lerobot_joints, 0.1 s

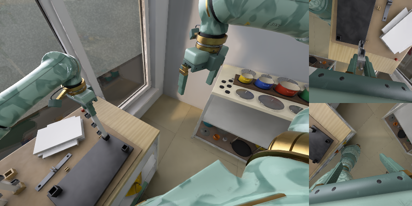R joints 136 68 -110 126 156 -120 98, 324 -298 411, 0 0 -100, 0 -100 0, 110. L joints 78 15 -68 77 119 -131 -130, 514 71 266, 0 0 -100, 82 57 0, 20. Torso joints 450. Base. Head -26 45. Camera 107 -36 640, 63 -31 -71, -44 -90 0
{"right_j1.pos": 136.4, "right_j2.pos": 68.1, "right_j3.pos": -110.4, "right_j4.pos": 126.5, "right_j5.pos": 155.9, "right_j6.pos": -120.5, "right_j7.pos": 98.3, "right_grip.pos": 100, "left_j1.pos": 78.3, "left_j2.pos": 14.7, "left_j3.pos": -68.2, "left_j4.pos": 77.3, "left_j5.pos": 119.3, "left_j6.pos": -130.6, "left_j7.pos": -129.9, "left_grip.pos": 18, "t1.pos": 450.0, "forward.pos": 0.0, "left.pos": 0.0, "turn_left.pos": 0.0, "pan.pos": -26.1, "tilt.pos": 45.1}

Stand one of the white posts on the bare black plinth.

{"right_j1.pos": 136.4, "right_j2.pos": 68.1, "right_j3.pos": -110.4, "right_j4.pos": 126.5, "right_j5.pos": 155.9, "right_j6.pos": -120.5, "right_j7.pos": 98.3, "right_grip.pos": 100, "left_j1.pos": 78.0, "left_j2.pos": 14.7, "left_j3.pos": -68.1, "left_j4.pos": 77.3, "left_j5.pos": 119.0, "left_j6.pos": -130.5, "left_j7.pos": -130.0, "left_grip.pos": 1, "t1.pos": 450.1, "forward.pos": 0.0, "left.pos": -0.1, "turn_left.pos": 0.0, "pan.pos": -26.1, "tilt.pos": 45.1}
